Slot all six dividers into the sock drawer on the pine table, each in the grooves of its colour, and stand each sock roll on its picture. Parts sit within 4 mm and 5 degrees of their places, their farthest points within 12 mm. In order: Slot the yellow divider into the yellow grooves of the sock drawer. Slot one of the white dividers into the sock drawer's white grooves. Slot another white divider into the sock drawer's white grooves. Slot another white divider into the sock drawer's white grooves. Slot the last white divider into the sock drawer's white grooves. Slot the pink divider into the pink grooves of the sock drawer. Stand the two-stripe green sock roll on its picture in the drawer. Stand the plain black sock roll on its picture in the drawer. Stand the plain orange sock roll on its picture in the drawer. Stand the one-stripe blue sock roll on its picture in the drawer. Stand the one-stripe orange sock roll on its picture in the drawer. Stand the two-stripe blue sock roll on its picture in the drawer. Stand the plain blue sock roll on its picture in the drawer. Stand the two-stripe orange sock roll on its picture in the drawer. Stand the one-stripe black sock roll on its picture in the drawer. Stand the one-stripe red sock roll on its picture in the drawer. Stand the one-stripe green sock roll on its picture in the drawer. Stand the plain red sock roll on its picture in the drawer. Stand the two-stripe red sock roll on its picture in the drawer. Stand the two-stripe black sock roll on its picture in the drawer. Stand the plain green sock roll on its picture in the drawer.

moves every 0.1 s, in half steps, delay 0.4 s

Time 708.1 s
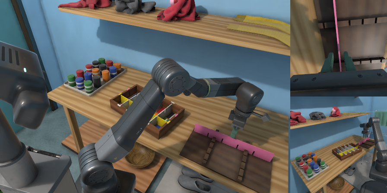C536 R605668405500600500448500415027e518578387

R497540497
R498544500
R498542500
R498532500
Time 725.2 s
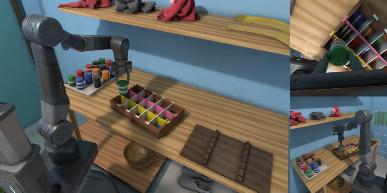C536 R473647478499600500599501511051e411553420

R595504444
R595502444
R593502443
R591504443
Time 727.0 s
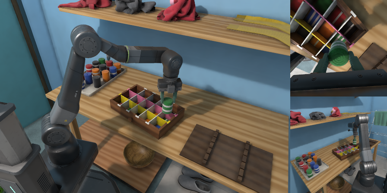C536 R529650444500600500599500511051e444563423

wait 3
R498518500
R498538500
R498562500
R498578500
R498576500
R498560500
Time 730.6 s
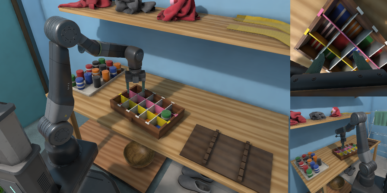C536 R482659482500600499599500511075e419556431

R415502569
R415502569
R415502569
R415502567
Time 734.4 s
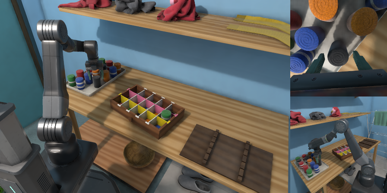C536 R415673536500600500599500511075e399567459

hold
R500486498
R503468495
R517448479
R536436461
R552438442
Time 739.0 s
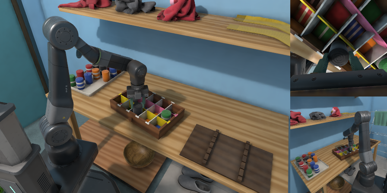C536 R490669454500600500599500511051e424556423

hold
hold
hold
hold
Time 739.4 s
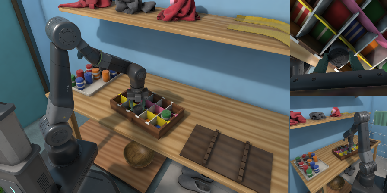C536 R490672454500600500599500511051e425556424

R498488500
R497472503
R487456520
R475450539
R459458562502498500500
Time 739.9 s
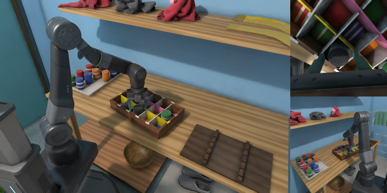C536 R490672454500600500599500511074e425556424

R451474581506498501500
R445488590508500502500
R442494593508500502500
R442498593508500502500
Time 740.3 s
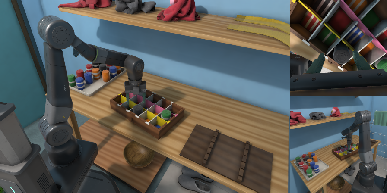C536 R487663460501600500599499511074e420554422

R442502593508500502500
R444504594510500502500
R444502594510500502500
R444502594510500502500
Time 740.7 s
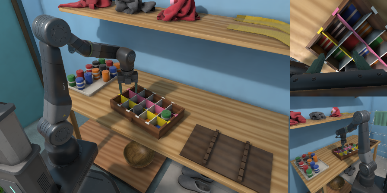C536 R473659482500600505599499512074e414554425

R442502593510500502500
R442502591510500502500
R444502592510500500500
R444502594508500500500
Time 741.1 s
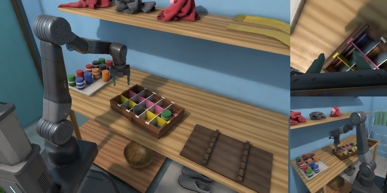C536 R462659500499599511599500511074e413555430

R444502594508500502500
R444502592510500502500
R444502592510500502500
R444504592508500502500
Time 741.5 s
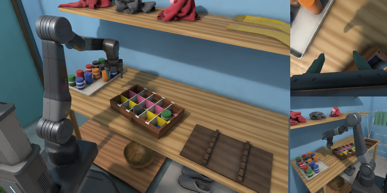C536 R448659523499598518599499511074e410558441

R447508586508500502500
R454512574
R462514559
R475516537
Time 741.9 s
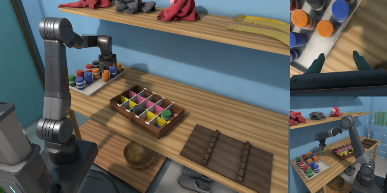C536 R438660541497597523599500511074e408561449

R487514520
R496510507
hold
hold
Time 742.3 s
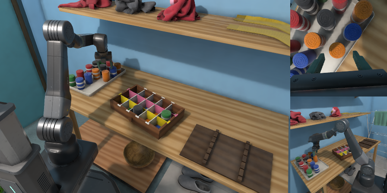C536 R428663557497597525599500511074e404568461

hold
hold
hold
R501500496
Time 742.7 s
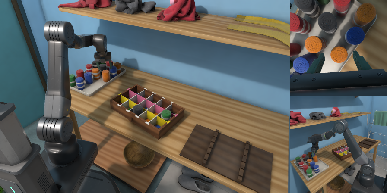C536 R428664558497597525599500511074e404569462

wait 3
R498518498
R500534498502500498500
R500542498
R500536498500500500500
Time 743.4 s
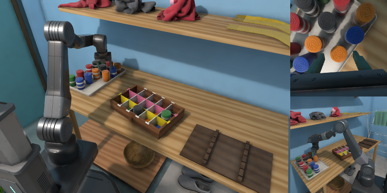C536 R428664557497597525599500511074e404568462

R498522498
R500508498
hold
R500502500500500500462
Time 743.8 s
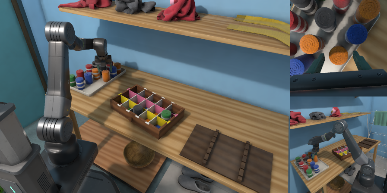C536 R428670557497597526599500511074e404570464

hold
hold
R500500498
hold
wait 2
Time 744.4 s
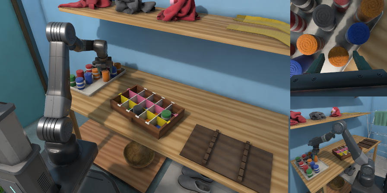C536 R428672557497597526599500511074e405571465

hold
R500486498
R503468495
R517448479
R534438461
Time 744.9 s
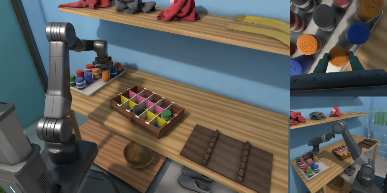C536 R428672557497597526599500511051e405570465

R548440441
R559450429
R567458423
R569466421
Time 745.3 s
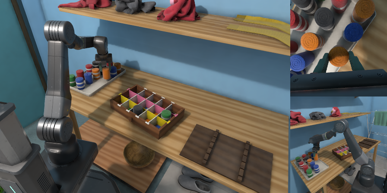C536 R431662553497597526599500511051e406566458

R570474419
R570478418
R570484418
R570486418
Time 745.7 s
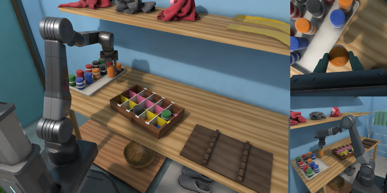C536 R443653539497596526599500511051e409561448

R572490418
R573494416
R573496416
R570498418
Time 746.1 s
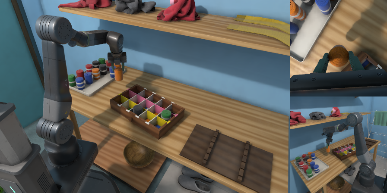C536 R461648519497596526599500511051e412556434

R570500418
R572502418
R572502418
R572502418
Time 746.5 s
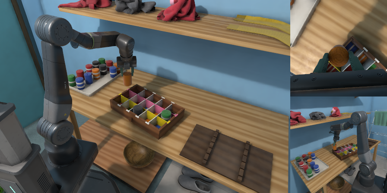C536 R477647501497596526599500511051e416555427

R571502416
R571502416
R570504418
R569506421
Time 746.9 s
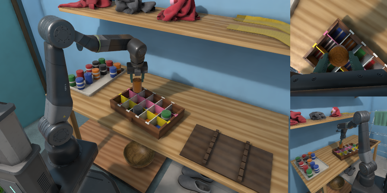C536 R492647483497596526599500511051e421555423

R561508432
R547510445
R531514462
R517512479
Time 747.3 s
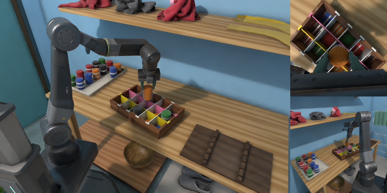C536 R508647465497597526599500511051e428556420

R506508491
hold
hold
hold
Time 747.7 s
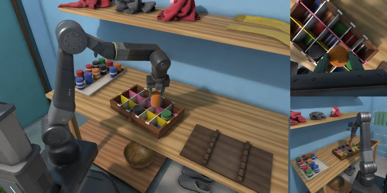C536 R516649456497597526599500511051e434558419

hold
hold
R497502503
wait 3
R498518500
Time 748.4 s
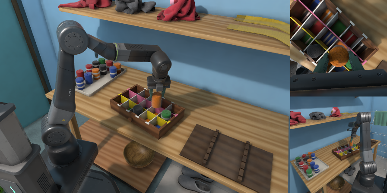C536 R516650456497597526599500511051e434558420

R498538498
R498562500
R498576500
R500576500
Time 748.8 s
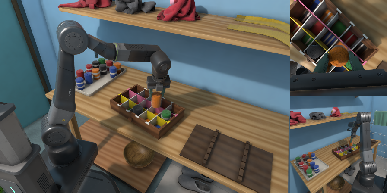C536 R515651456497597526599500511051e434558420

R500562500
R498542500
R498524500500500500523
R498510500
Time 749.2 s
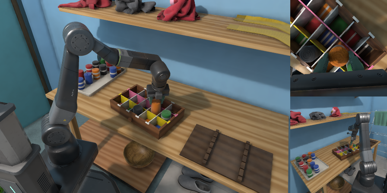C536 R516666456497597526599500511051e440561422

R500504500
hold
hold
R498500500
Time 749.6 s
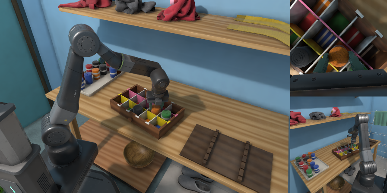C536 R515672456497597526599500511051e443562424

hold
hold
hold
R498486500
R497470503
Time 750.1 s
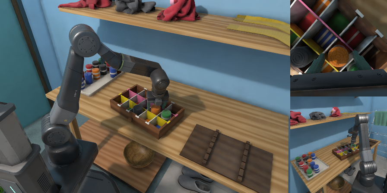C536 R515672456497597526599500511074e443563424

R484456525
R467452548
R451460571502500498500
R442476585
R438488592504500501500
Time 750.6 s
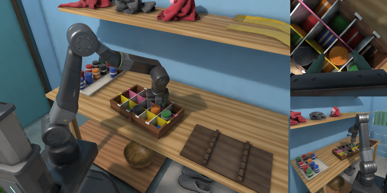C536 R514666458497597526599500511074e439561423

R438496592506498501500
R438500592506500501500
R436500592506500501500
R435500594506500501500
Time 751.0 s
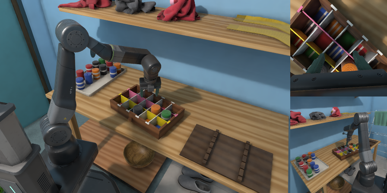C536 R503659476497596527599500511074e430558426

R437502594506500501500
R437502594506500501500
R438502592506500501500
R438500592506500501500
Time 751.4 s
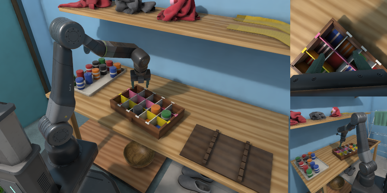C536 R489659496497595531599500511074e425558431

R438500592506500501500
R438500592506500499500
R438500592506500499500
R438502592506500501500
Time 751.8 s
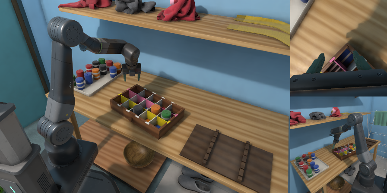C536 R476659517496594534599500511074e421559438

R438502592506498501500
R438500592506498501500
R438500592506500501500
R440504593
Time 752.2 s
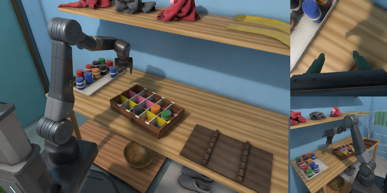C536 R462659537496593538599500511074e417562447

R441506589504500499500
R448512576
R458514560504500501500
R473516539
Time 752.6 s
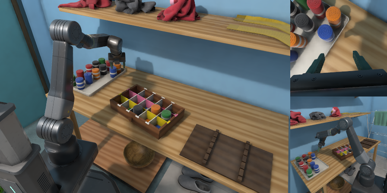C536 R449659558495591540599500512074e414567458

R485514521
R496510507
hold
hold
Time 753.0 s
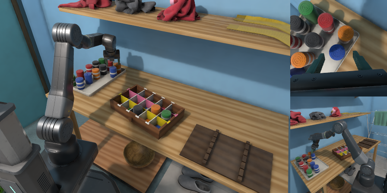C536 R440662571495591542599500511074e410573467

R498500498
hold
hold
R500500498
R501500496
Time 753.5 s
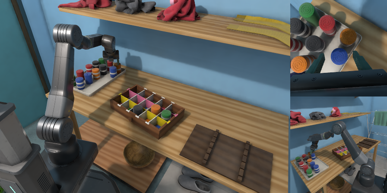C536 R439663572495591542599500511074e410574468

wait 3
R500518498
R500536498
R500542498
R500536498
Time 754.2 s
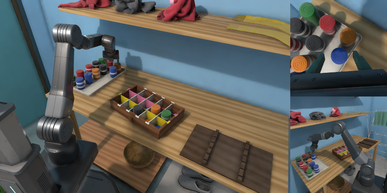C536 R439663572495591542599500512074e410573468

R500522498
R500508498
hold
R500500498500500500462
